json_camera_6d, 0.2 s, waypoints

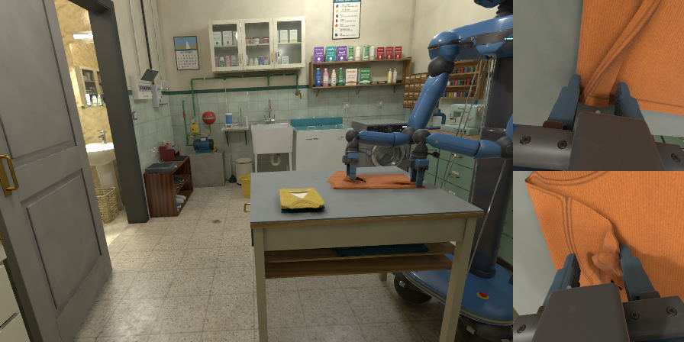R 497 35 1439, -9 99 -12, 7 13 99, 52. L 789 54 1349, 4 96 27, 6 -28 96, 45. Base. Camera 1298, -5 -96 -27
{"right": {"position": [0.497, 0.035, 1.439], "rotation": [-0.994, -0.077, 0.077, 0.067, 0.128, 0.990], "gripper": 0.052}, "left": {"position": [0.789, 0.054, 1.349], "rotation": [-0.997, 0.027, 0.067, 0.057, -0.277, 0.959], "gripper": 0.045}, "base": [0.000, 0.000, 0.000]}

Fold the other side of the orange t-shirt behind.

{"right": {"position": [0.499, 0.039, 1.440], "rotation": [-0.995, -0.074, 0.063, 0.066, -0.030, 0.997], "gripper": 0.052}, "left": {"position": [0.790, 0.050, 1.361], "rotation": [-0.997, 0.031, 0.068, 0.055, -0.319, 0.946], "gripper": 0.045}, "base": [0.000, 0.000, 0.000]}
